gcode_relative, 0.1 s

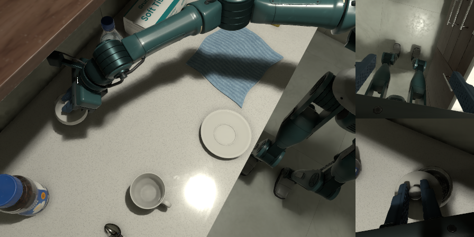R 530 -740 123, 43 -47 -77, -75 -66 -1, 18. L 416 -16 254, 0 0 -100, 0 -100 0, 110. Camera 658 -396 737, -37 -14 -92, -53 84 8

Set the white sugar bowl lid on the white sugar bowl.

T1 G91 G1 X-1.6 Y-6.6 Z-3.9 A0.0 B0.0 C0.0 S0.1
